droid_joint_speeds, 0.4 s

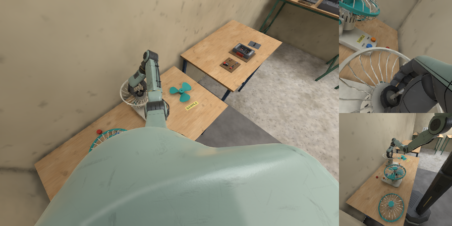R joints 16 41 59 37 -108 -97, 676 -53 182, 0 0 -100, 0 100 0, 48, tips 19 22 149, 31 89 151, 8 89 151, -13 48 80. Torso joints 694. Base. Camera 88 -25 915, 42 -19 -89, -40 -92 0

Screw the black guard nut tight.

[0.04, -0.42, 0.75, -0.04, 0.40, 1.10, 0.73, 0.005, 0.042, -0.010, -0.002, -0.019, -0.004, 0.000, -0.018, -0.006, 0.000, 0.000, -0.013, 0.000, 0.000, 0.000, 0.000]
